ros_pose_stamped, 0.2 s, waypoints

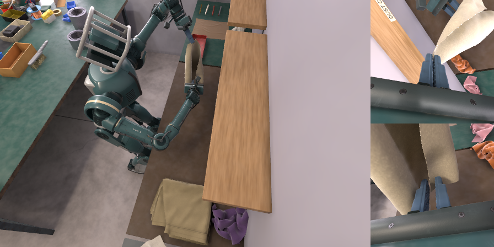R 451 181 977, -6 92 -38, 100 6 0, 12. L 415 224 1240, 54 -26 -80, -42 74 -53, 2. Base. Camera 543 -713 1929, -9 52 -85, 99 17 0
right_pose: {position: {x: 0.4511, y: 0.1807, z: 0.9775}, orientation: {x: -0.568, y: -0.605, z: -0.381, w: 0.407}}
right_gripper: {position: 0.0122}
left_pose: {position: {x: 0.4152, y: 0.2242, z: 1.2401}, orientation: {x: -0.287, y: 0.904, z: -0.218, w: 0.230}}
left_gripper: {position: 0.0022}
base: {forward: 0.0000, left: 0.0000, turn_left: 0.000}

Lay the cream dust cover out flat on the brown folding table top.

right_pose: {position: {x: 0.4520, y: 0.1804, z: 0.9775}, orientation: {x: -0.570, y: -0.603, z: -0.383, w: 0.406}}
right_gripper: {position: 0.0102}
left_pose: {position: {x: 0.4152, y: 0.2242, z: 1.2402}, orientation: {x: -0.287, y: 0.904, z: -0.218, w: 0.230}}
left_gripper: {position: 0.0040}
base: {forward: 0.0000, left: 0.0001, turn_left: 0.000}
